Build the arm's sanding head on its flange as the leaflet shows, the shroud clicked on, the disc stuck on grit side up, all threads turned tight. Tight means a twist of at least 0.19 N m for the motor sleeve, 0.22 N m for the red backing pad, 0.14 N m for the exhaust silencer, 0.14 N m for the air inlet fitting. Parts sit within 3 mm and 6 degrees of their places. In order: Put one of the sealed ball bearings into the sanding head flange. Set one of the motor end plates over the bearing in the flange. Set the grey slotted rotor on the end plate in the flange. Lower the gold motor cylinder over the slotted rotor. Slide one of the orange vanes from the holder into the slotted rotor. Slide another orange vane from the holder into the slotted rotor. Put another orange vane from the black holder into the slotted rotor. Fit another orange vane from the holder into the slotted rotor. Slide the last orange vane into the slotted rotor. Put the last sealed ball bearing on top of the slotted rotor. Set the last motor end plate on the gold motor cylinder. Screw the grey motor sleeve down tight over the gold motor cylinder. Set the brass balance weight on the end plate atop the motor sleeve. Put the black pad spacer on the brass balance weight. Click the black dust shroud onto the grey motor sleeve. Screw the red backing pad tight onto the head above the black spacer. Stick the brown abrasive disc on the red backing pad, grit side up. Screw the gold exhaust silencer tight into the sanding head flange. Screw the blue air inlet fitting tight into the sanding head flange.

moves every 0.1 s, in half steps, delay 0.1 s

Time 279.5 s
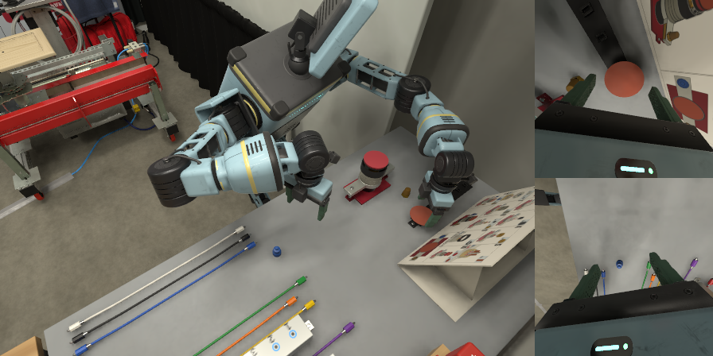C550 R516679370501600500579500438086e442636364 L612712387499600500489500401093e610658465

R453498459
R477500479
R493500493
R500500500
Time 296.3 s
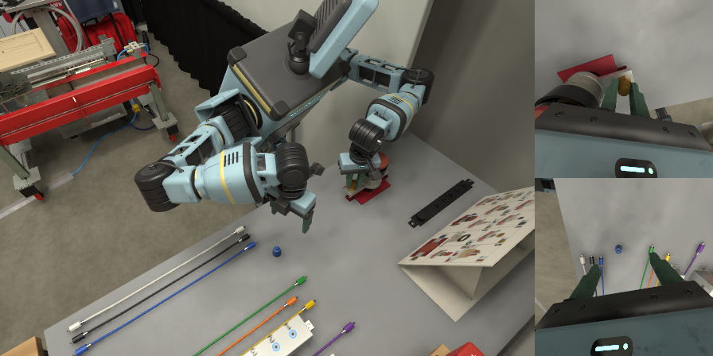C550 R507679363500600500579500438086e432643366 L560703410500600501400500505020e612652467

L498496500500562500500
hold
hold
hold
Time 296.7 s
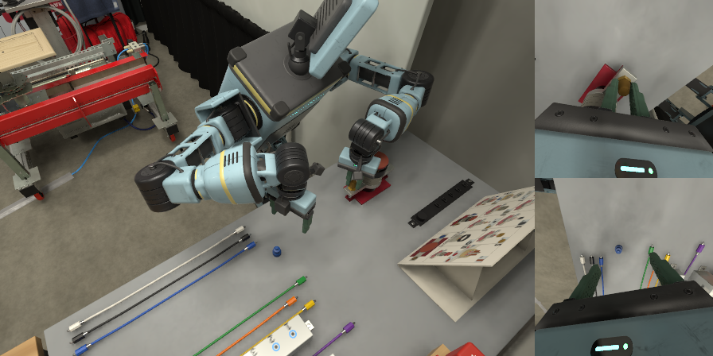C550 R507679363500600500579500438086e432643366 L560703410500600501413500550020e612654466

L498496500500500502511
hold
hold
hold
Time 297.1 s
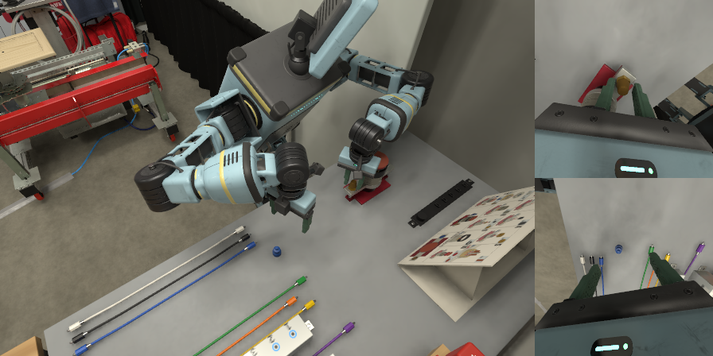C550 R507679363500600500579500438086e432643366 L559702410500600501414499550031e612654466

L502502500500476500500e500490502
L502502500500432500500
L500500500500402498500
L500502502500392498500e500490502
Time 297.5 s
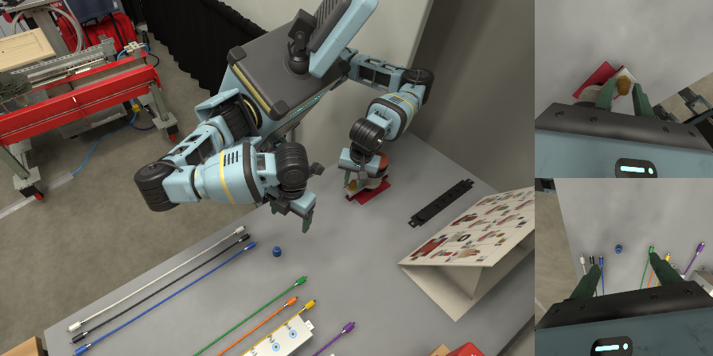C550 R507679363500600500579500438086e432642366 L559702410499600500404499528031e612652467

L500500500500394500500
L500500500500394500500e500490502
L500500500500394500500
L500500500500392500500e500484502
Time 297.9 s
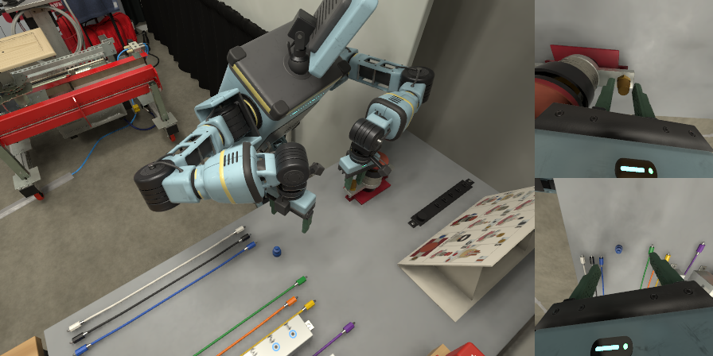C550 R507679363500600500579500438086e432642366 L559703410500600501414500449031e612650467

L500500500500394500500
L500500500500392498500
L500500500500394500500e496488499
L500500500500392500500
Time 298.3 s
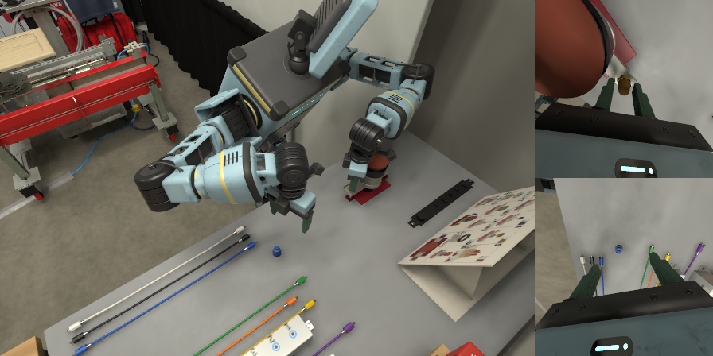C550 R507679363500600500579500438086e432642366 L559703410500600500479500402031e611648467

L502500500500392500500
L500500500500392500500e496484501
L500498500500394500500
L500498500500394500500e499482504
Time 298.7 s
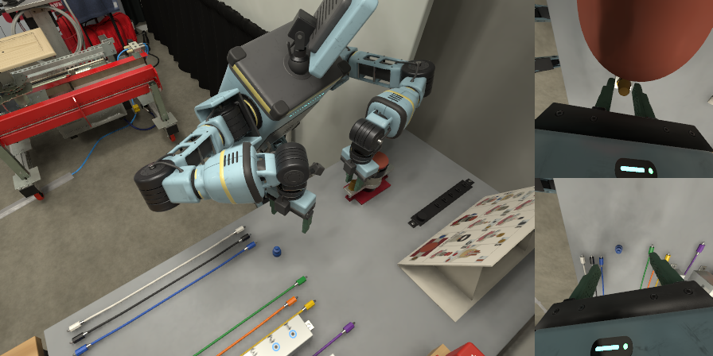C550 R507679363500600500579500438086e432642366 L559703410500600501549501413031e611645468

L500500500500394500500
L500500500500394500500e494480501
L500502500500394500500
L500500500500394500500
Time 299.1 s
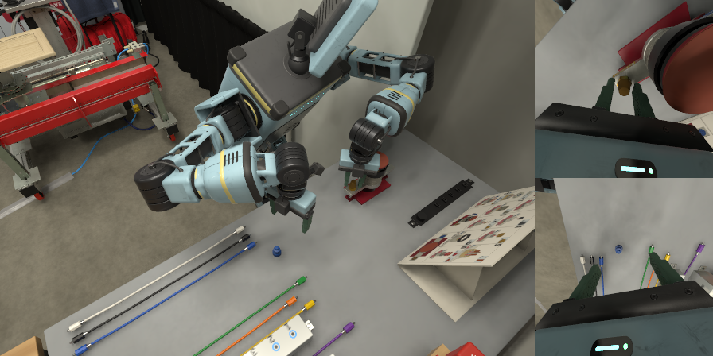C550 R507679363500600500579500438086e432642366 L559703410500600501599500486031e610641468

L500500500500392500500e492482499
L500498500500392500500
L500500500500394500500e490476502
L500500500500394500500
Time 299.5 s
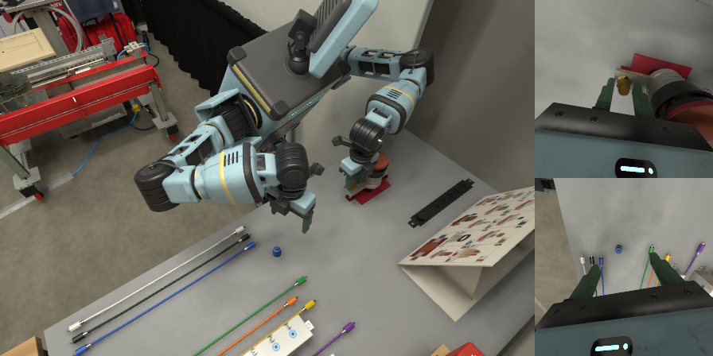C550 R507679363500600500579500438086e432642366 L559703410500600501583500555031e609637468

L500500500500394500500
L500500500500394500500e488474502
L500500500500394500500
L500498500500392500500
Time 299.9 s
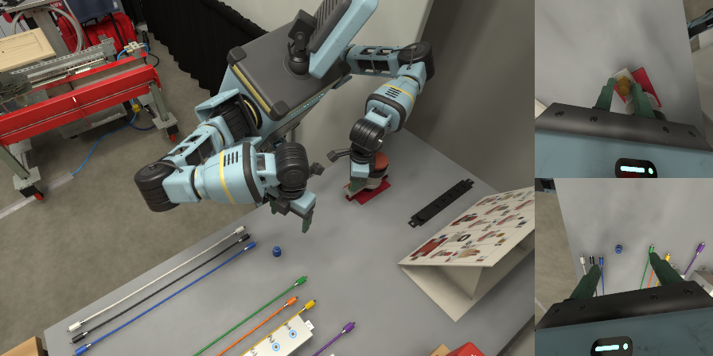C550 R507679363500600500579500438086e432642366 L559703410500600501507499600031e607632469

L500500500500418500500e488476504
L500500500498460500500
hold
hold
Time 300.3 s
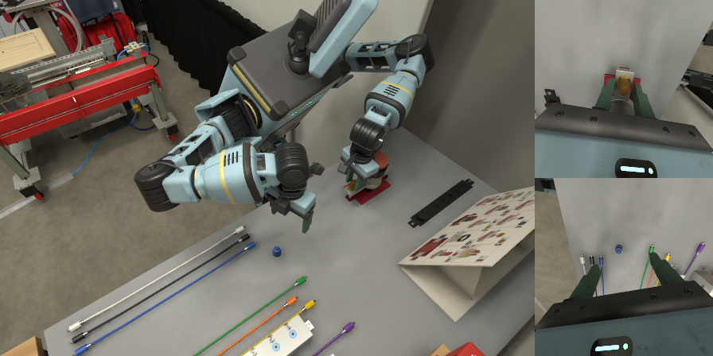C550 R507679363500600500579500438086e432642366 L559703410500600501452499587031e604627469

L502500500500502500468
hold
hold
hold
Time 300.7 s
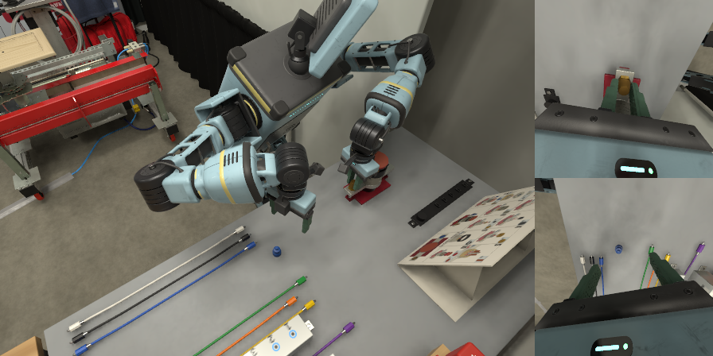C550 R507679363500600500579500438086e432642366 L560703410499600500451499587020e605627470

L500500500502524500500
L500500500502568500500
L500500500500600500500
L500500500500608500500e512524498
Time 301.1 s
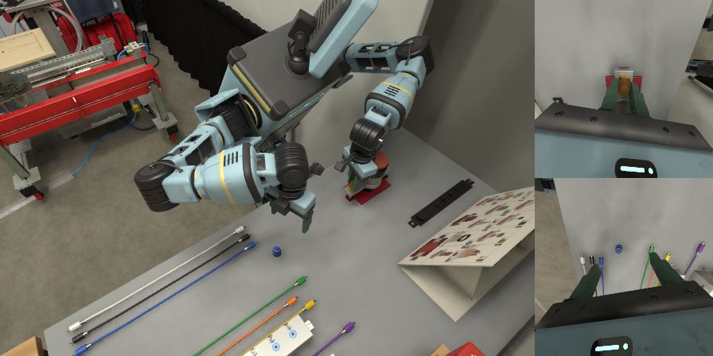C550 R507679363500600500579500438086e432642366 L560703410500600501474499596020e606629469

L500500500500608500500
L500500500500608500500
L500502500500610500500e508522497
L498502500500608500500
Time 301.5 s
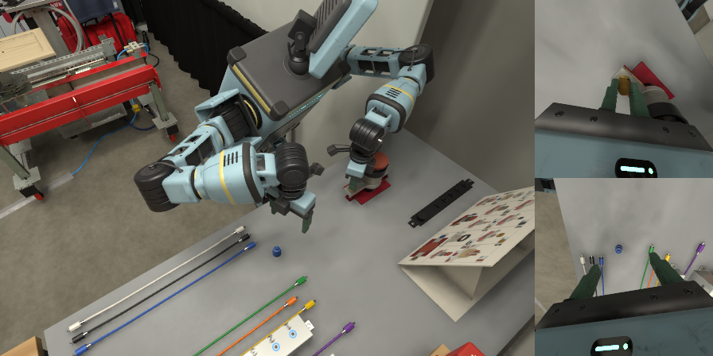C550 R507679363500600500579500438086e432642366 L560703410500600500554500584020e608635469

L498502500502610500500
L500502500502610500500e506520497
L500502502500610502500
L500502502500610500500e504516497
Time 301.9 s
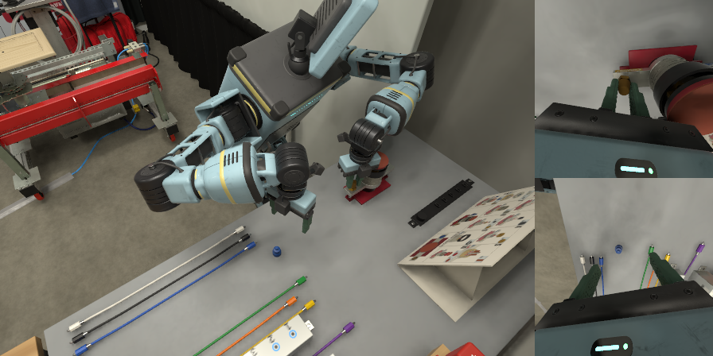C550 R507679363500600500579500438086e432642366 L560703410500600501596500528020e610640468

L500502502502610500500
L500502502502610500500
L500502502500610500500e502512498
L500502502500608500500
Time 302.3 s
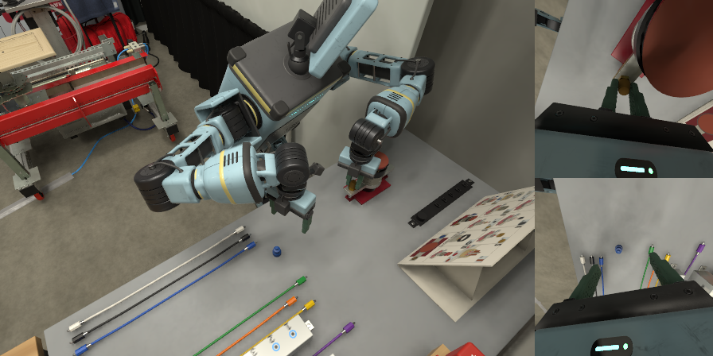C550 R507679363500600500579500438086e432642366 L559703410500600500578500437020e611644468

L500502502502608500500
L500502502502608500500e502514498
L500502500502610500500
L500502500502610500500
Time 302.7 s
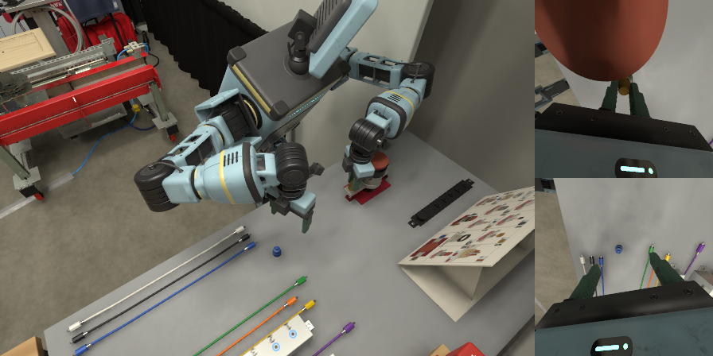C550 R507679363500600500579500438086e432642366 L559703410500600500507500400020e611647467

L500502500500610502500e504512501
L500502500500610502500
L500502500500608500500
L500502500500610500500e500508498
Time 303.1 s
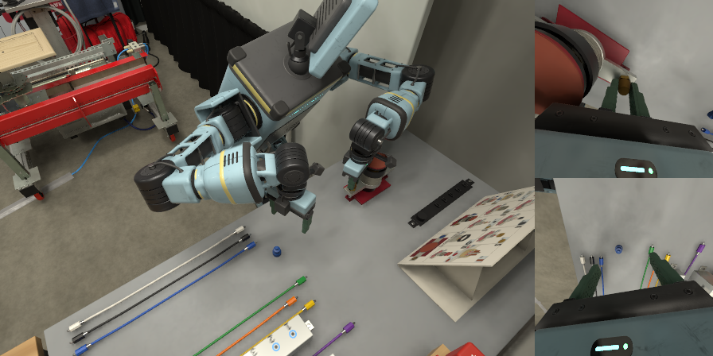C550 R507679363500600500579500438086e432642366 L560703410500600501430500428020e612650467

L500502500500610500500
L500502500500610500500
L498504500500608500500e500510498
L498504500500608500500
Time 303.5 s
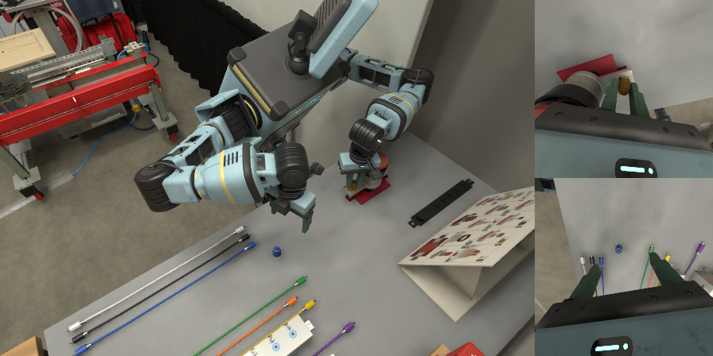C550 R507679363500600500579500438086e432643366 L560703410500600500400500494020e612653467

L498504500502586500500
L498502500502542500500
hold
L498502500500500502500
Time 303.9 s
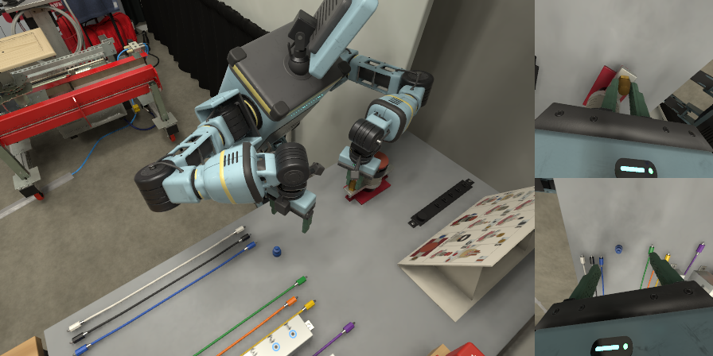C550 R507679363500600500579500438086e432643366 L560703410500600501419500558020e612654466

hold
L498502500500500500512
hold
hold
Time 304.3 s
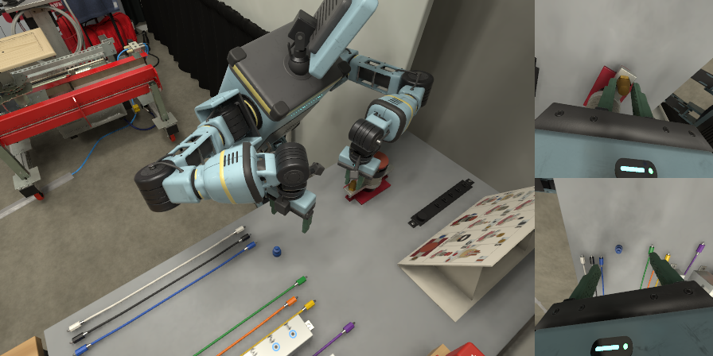C550 R507679363500600500579500438086e432643366 L559703410501600501420500560032e612654466

L500500500500498502500
L500500500500476502500e500490502
L500500500500434500500
L500500500500406498500
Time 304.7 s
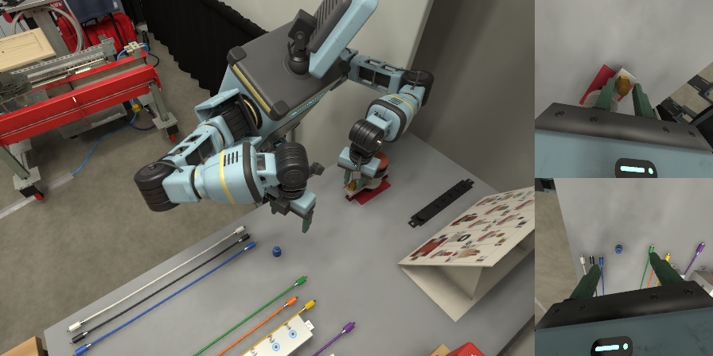C550 R507679363500600500579500438086e432642366 L559703410500600501412499548032e612653466

L500502500500398500500
L500500500500400500500e500486502
L500500500500400498500
L500498500500398498500
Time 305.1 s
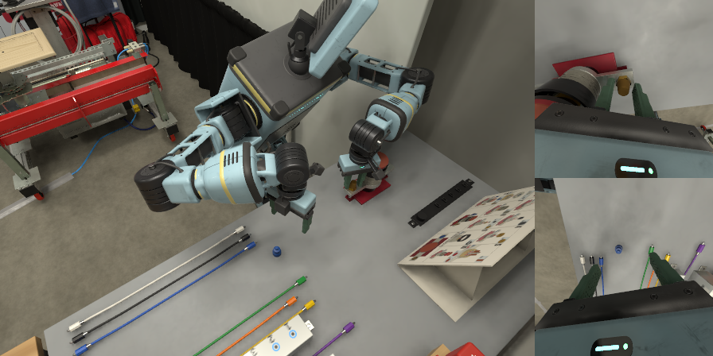C550 R507679363500600500579500438086e432642366 L559703410500600501404500473032e612652467

L500498500500398500500
L502500500500396500500e500490502
L502500500500396500500
L500500500500398498500e500486502
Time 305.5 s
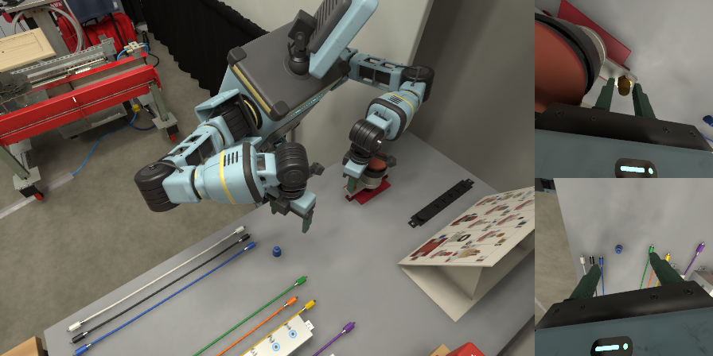C550 R507679363500600500579500438086e432643366 L559703410500600501443501418032e612650467

L500500500500400498500
L500500500500398500500e498486502
L500500500500396500500
L500498500500398500500
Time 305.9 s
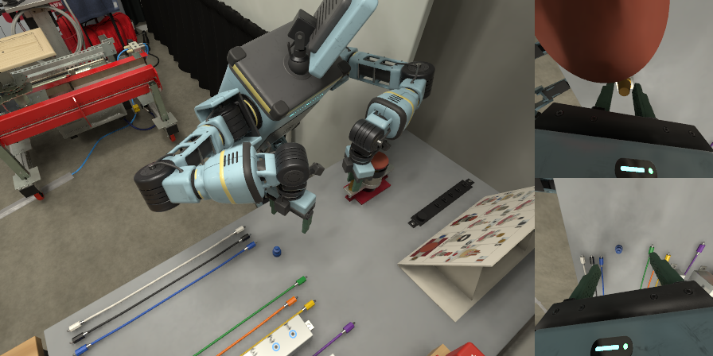C550 R507679363500600500579500438086e432642366 L559703410500600501517501401032e611647467

L498500500500400500500e496484501
L500502500500398500500
L500500500500398498500
L500498500500398500500e496482503
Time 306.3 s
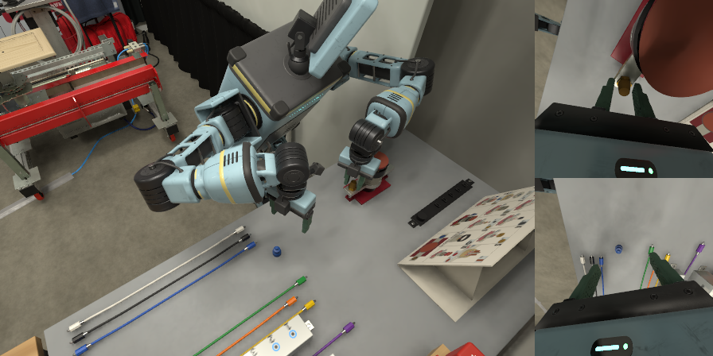C550 R507679363500600500579500438086e432642366 L559703410500600501587501451032e611644468

L500498500500398500500
L502500500500398500500e496482503
L500500500500400500500
L500500498500398500500e494480503
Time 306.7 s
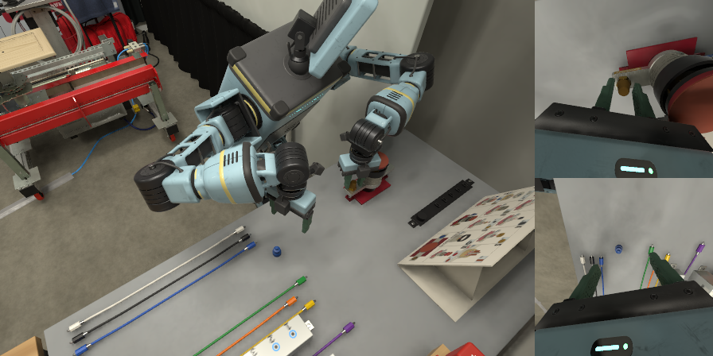C550 R507679363500600500579500438086e432642366 L560703410500600501596500526032e610640468

L500500500500398500500
L500500500500400498500
L500498500500398498500e490476502
L500500500498398500500
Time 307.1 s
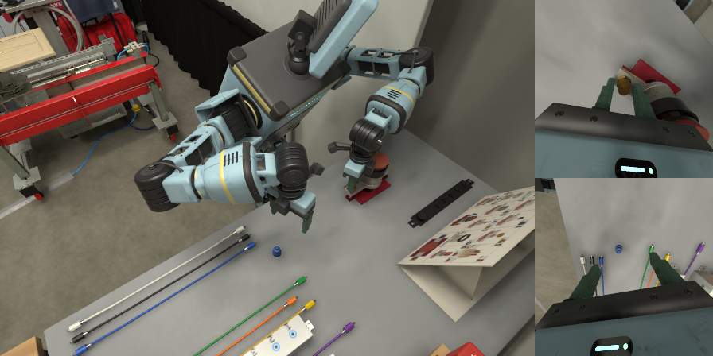C550 R507679363500600500579500438086e432642366 L559703410500600501550499587032e609636468

L500500500498398500500e493476505
L500500500500398500500
L500498498500398500500e486474502
L500500500500420500500
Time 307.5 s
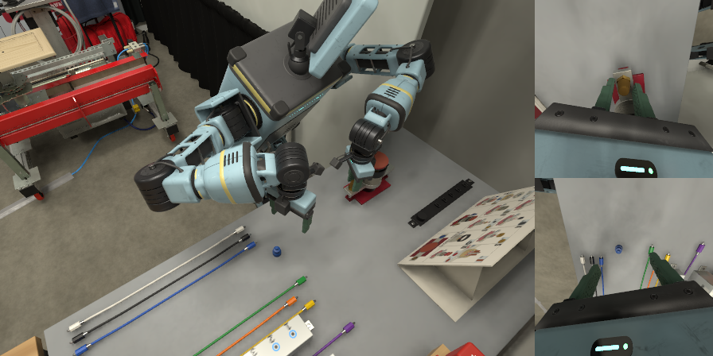C550 R507679363500600500579500438086e432642366 L559703410500600501474499597032e606631469

L500500500500462500500
hold
hold
L500500500500500500468
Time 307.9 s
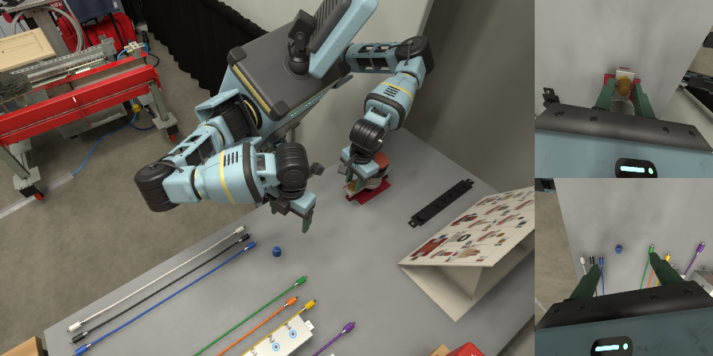C550 R507679363500600500579500438086e432642366 L559703410500600501450499586032e605628469

hold
hold
hold
L500500500500526500500
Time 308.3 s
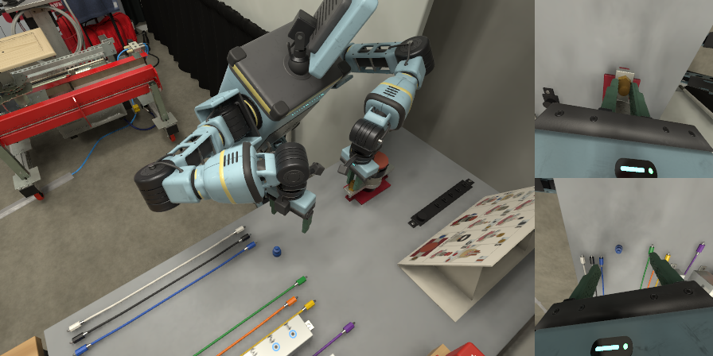C550 R507679363500600500579500438086e432642366 L559703410500600501449499586020e605629469

L500500500500570500500
L500500500500600500500e512522498
L500500500500608500500
L500500500500608502500e512522500
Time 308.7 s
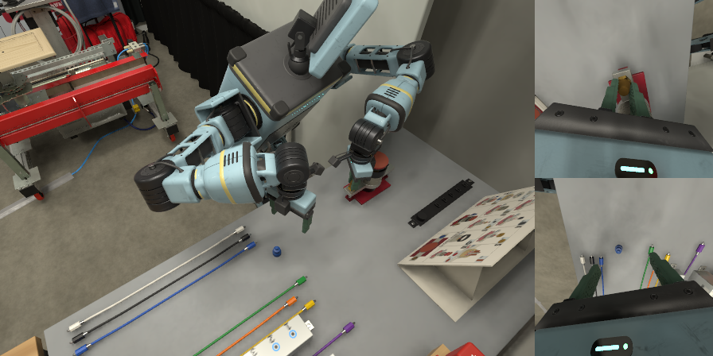C550 R507679363500600500579500438086e432642366 L559703410500600501503499600020e607632469

L500500500500610502500
L500500500500610500500
L500502500500608500500e508520499
L500502500500610500500
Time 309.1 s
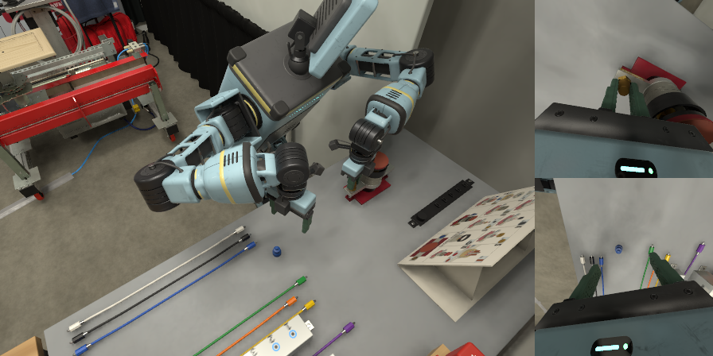C550 R507679363500600500579500438086e432642366 L559703410500600501576500564020e609637468

L500502500500610500500
L500502500500610500500e504516497
L500502500500608500500
L500502500500610500500
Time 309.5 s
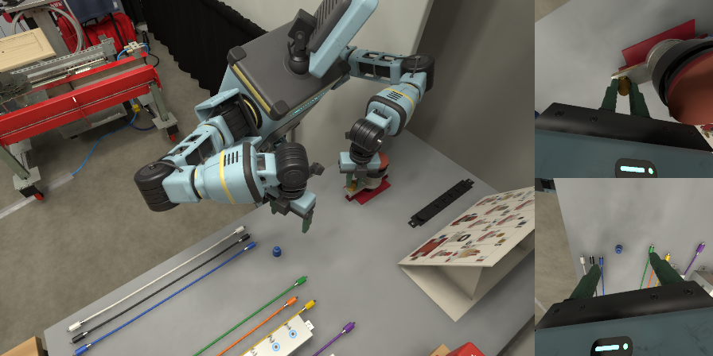C550 R507679363500600500579500438086e432642366 L560703410500600500599500487020e610641468

L500502500502610500500e504516499
L498502500502608500500
L498502500500610500500
L498502500500610502500e502514498
